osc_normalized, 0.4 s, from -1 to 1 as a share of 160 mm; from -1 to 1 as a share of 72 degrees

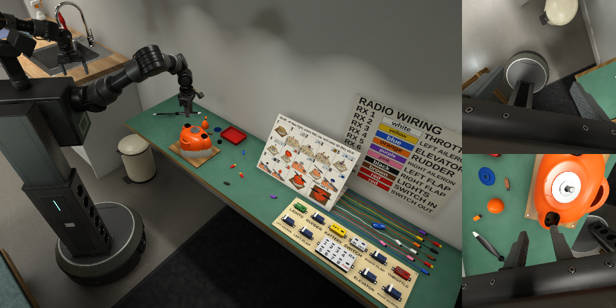R 170 -672 189, 0 0 -100, -94 35 0, 36. L 484 -41 289, 0 0 -100, 0 -100 0, 110. Base. Camera -1130 -758 1113, 72 -8 -69, -10 -99 0

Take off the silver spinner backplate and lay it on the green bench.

[-0.390, -0.135, -0.114, -0.001, -0.001, -0.058, 0.40, 0.000, 0.000, 0.000, 0.000, 0.000, 0.000, -1.00, 0.000, 0.000, 0.000]
